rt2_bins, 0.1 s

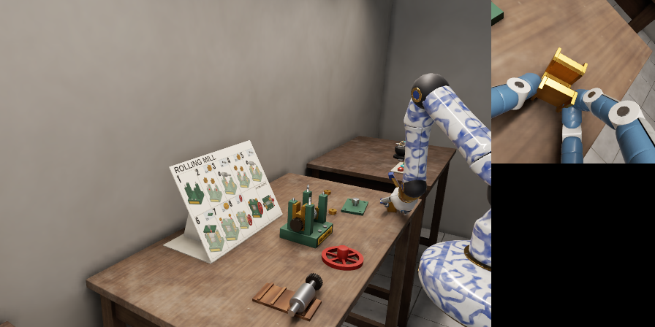R 393 -419 830, 30 -75 -59, -92 -38 1, 17, tips 0 -39 146, 5 2 147, -5 2 146. Base. Camera 100 1064 1402, 53 -80 -28, -83 -56 1

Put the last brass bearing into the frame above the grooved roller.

0 129 130 134 130 128 130 197 128 128 128 128 128 128 128 128 128 128 128 128
